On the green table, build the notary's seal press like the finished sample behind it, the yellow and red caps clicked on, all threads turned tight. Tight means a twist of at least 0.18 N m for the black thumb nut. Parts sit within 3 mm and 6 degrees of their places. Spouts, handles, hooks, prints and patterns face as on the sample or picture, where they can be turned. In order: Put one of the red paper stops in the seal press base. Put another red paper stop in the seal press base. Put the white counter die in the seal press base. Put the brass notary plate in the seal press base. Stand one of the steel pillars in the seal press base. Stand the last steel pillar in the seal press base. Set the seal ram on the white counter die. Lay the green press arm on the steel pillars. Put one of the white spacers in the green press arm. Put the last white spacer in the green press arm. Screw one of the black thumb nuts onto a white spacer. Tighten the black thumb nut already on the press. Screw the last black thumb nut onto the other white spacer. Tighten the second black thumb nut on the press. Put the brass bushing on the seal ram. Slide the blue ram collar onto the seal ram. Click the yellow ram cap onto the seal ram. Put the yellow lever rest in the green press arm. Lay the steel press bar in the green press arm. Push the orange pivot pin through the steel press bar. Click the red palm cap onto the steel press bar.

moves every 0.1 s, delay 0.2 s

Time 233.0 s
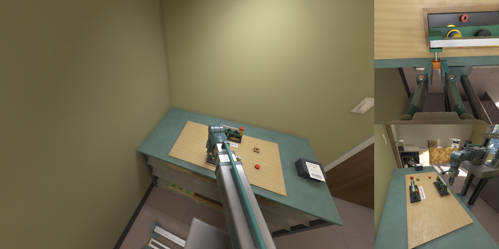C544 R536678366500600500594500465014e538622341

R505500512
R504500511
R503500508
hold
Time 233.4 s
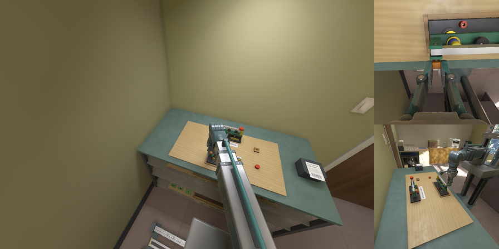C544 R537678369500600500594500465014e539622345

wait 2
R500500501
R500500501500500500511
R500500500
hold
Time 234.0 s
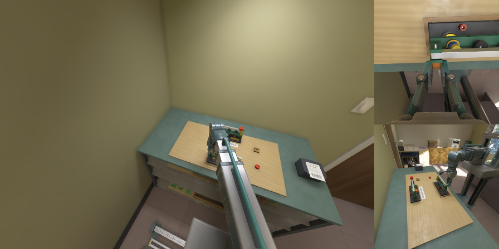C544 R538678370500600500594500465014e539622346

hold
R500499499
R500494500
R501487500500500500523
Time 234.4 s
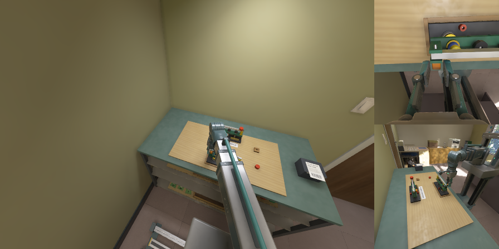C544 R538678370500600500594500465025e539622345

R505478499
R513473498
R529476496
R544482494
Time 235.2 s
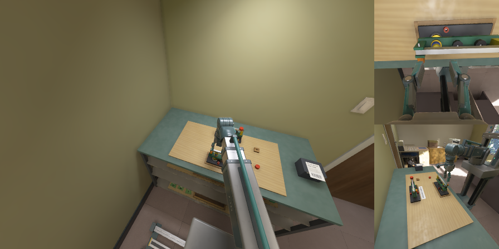C544 R552668368500600500594500465048e553614343

R574498489
R574499489
R574503489
R573508490
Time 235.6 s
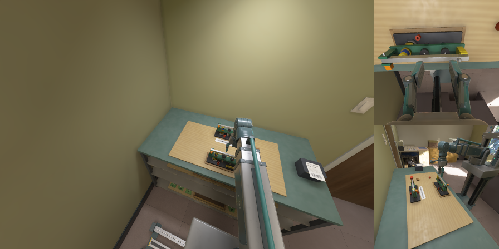C544 R574667366500600500594500465048e572613341

R569520491
R563532492
R557544492
R553550492
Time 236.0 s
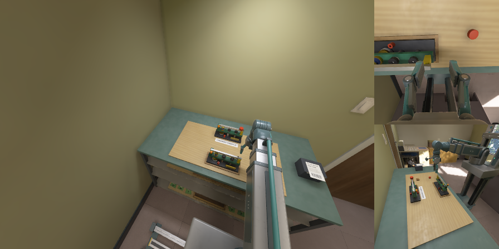C544 R596670363500600500594500465048e590617339

R549551493
R545548494
R536538495
R526528496
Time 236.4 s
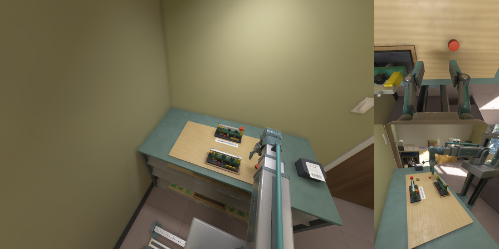C544 R613685360500600500594500465048e603630338

R515516497
R507508499
hold
hold
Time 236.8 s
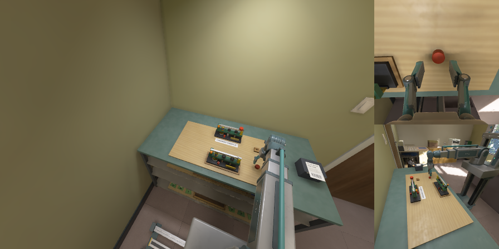C544 R621694359500600500594500465048e608636338

hold
R500505500
R500510500
R500518500
R500522500
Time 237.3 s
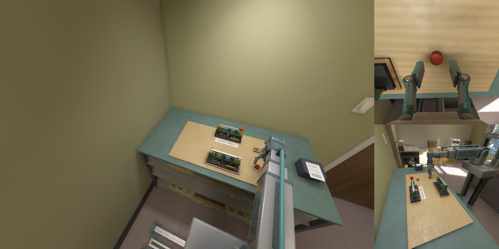C544 R621695359500600500594500465048e608637338

R500522500
R500517500
R500511500
hold
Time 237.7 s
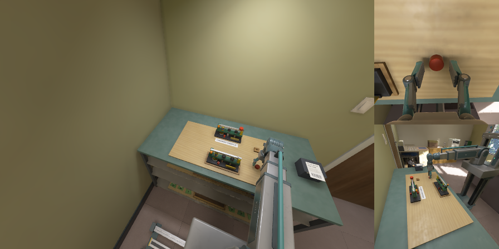C544 R621701359500600500594500465048e608642338

hold
R500500500500500500460
R500500500500500500460
R500500500500500500460
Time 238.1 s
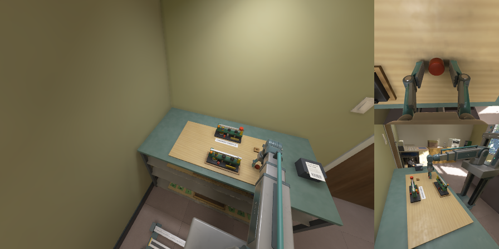C544 R621703359500600500594500465048e608643338

R500500500500500500460
hold
hold
hold
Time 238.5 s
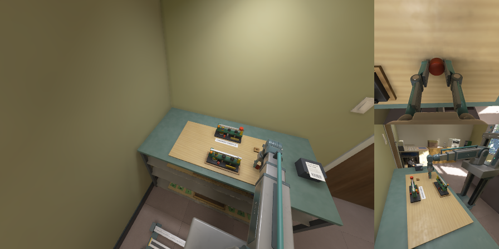C544 R621703359500600500594500465028e608643338

hold
R499494500
R497486500
R490472500
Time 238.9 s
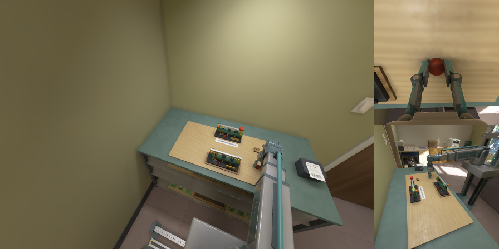C544 R621703359500600500594500465028e608643338

R481460501
R469451502
R460447502
R454446502
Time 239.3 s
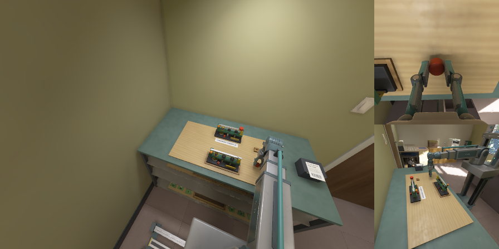C544 R617693360500600500594499465028e604634338

R451446502
R447449502
R444455502
R442467502
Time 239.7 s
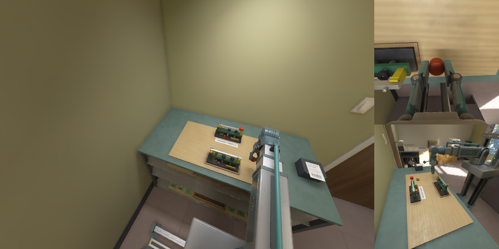C544 R602676360501600500594499465028e592620338

R443481503500501501500
R453495502
R466503502
R481505501
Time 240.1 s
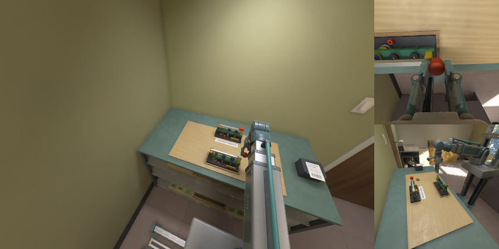C544 R585668361501600500593499464028e577614337

R491504501
hold
R499501500
hold
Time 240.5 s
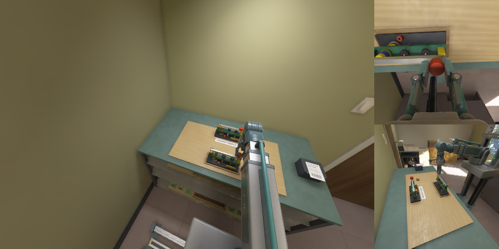C544 R580669361500600500593500464028e574615337

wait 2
R500503500
R500505500
R500508500
R500509500
R500510500
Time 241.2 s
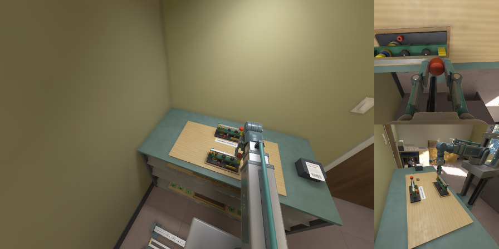C544 R580670361500600500593500464028e574616337

R500509500
hold
R500503500
hold
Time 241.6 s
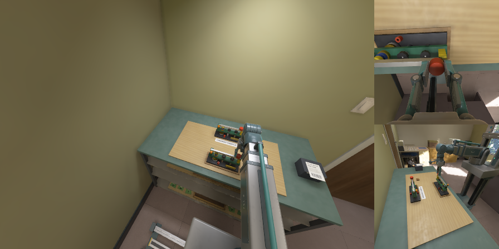C544 R580673361500600500593500464028e574618337

hold
R500504500
R500506500
R500508500
R500509500
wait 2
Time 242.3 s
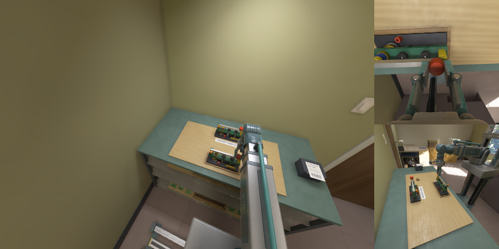C544 R580673361500600500593500464028e574618337

hold
R500511500
R500512500
R500513500
R500514500
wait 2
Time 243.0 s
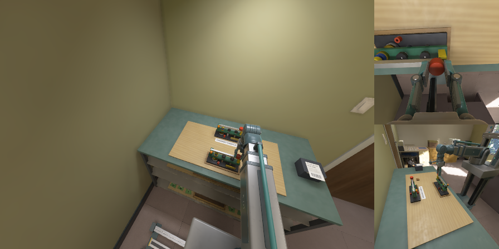C544 R580674362500600500593500464028e574619338

hold
R500511500
R500508500
R500504500
R500500500
R500497500
R500494500
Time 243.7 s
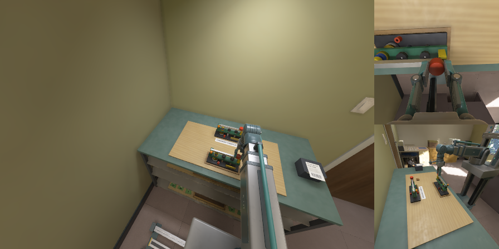C544 R580673361500600500593500464028e574618337

hold
hold
R499497500
hold
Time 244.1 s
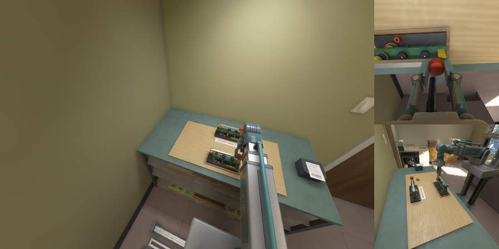C544 R580672361501600499593498464028e573617337

hold
hold
hold
hold
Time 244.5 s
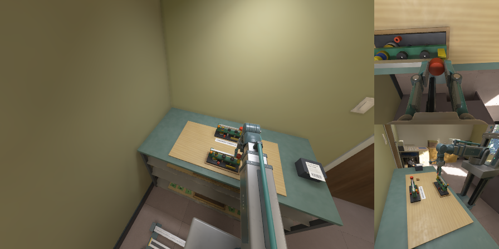C544 R580672361502600499593498464028e573617337

R500500500
R500502500
R500504500
R500504500
R500503500
hold
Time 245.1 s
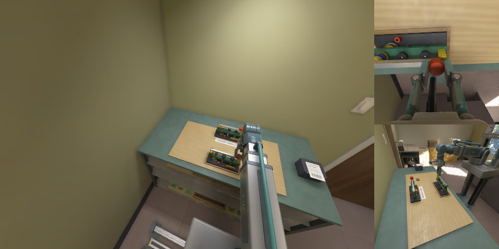C544 R580673361500600499593499464028e573618337

hold
R500501500500500500511
hold
hold
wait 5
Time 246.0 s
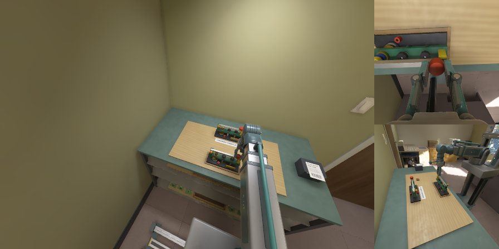C544 R580673361500600500593500464028e574619337

hold
hold
R500496500
R499490500
R494478500500500500540
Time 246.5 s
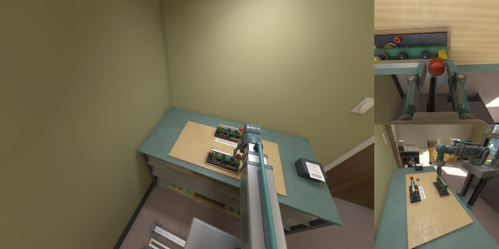C544 R580674361500600500593500464039e574618337

R486465500500500500540
R476455500500500500540
R468450499500500500540
R467455499500500500540
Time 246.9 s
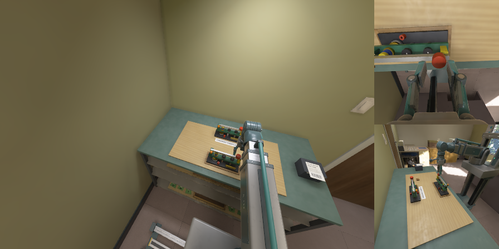C544 R577665361500600500593500464045e571611337

R473465499500500500539
R481477500
hold
hold
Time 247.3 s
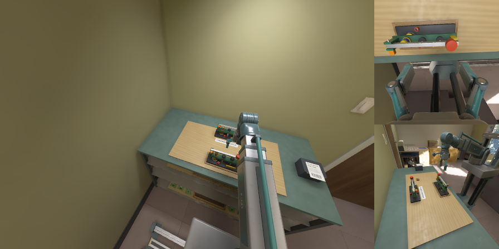C544 R568652361501600500593499464096e564601337

hold
hold
hold
hold
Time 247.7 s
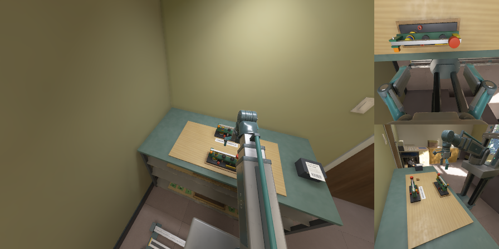C544 R567651361500600500593500464096e563600337

hold
hold
hold
hold
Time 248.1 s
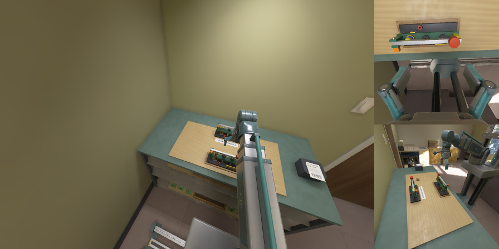C544 R567651361500600500593500464096e563600337

hold
hold
hold
hold
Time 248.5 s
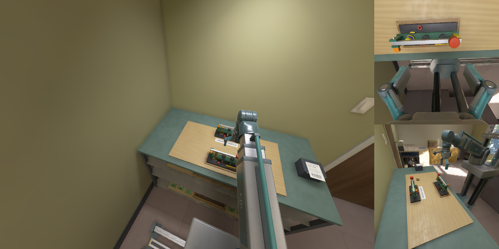C544 R567651361500600500593500464096e563600337

done
